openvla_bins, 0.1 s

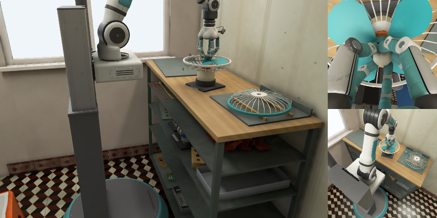R 228 -282 1388, 0 92 39, -39 36 -85, 26, tips 0 -21 146, 13 -16 144, 19 8 145, -1 22 145, -21 5 144. Base. Camera 1359, 0 -92 -40

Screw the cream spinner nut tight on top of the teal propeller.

128 128 128 128 128 128 17 129 129 127 129 129 128 128 128 128 127 127 128 128 128 128 128 128 128
